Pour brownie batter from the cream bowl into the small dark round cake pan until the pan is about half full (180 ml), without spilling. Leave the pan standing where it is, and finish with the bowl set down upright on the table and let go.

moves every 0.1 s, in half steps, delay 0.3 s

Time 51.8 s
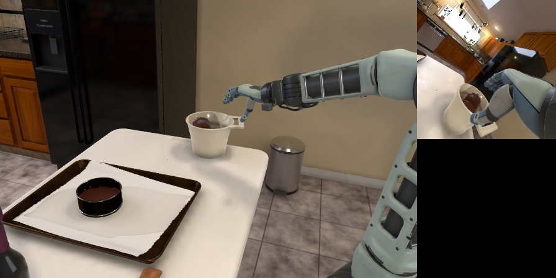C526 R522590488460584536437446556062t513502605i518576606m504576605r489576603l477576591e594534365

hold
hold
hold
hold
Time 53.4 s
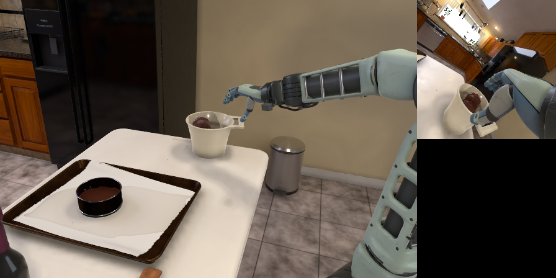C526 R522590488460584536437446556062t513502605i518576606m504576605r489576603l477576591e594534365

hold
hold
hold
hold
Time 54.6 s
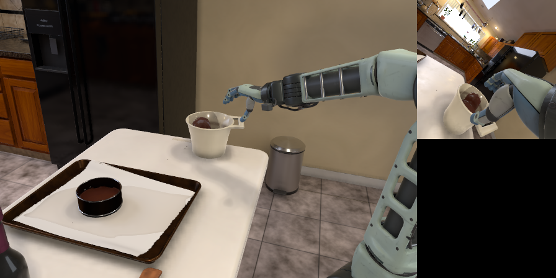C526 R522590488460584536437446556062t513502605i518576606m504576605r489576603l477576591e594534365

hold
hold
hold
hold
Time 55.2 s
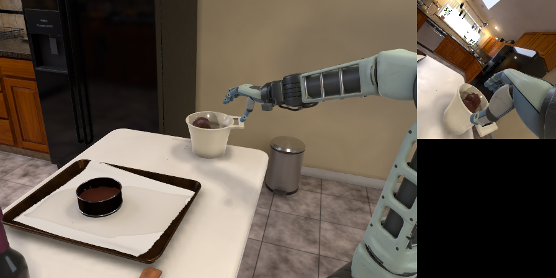C526 R522590488460584536437446556062t513502605i518576606m504576605r489576603l477576591e594534365

done
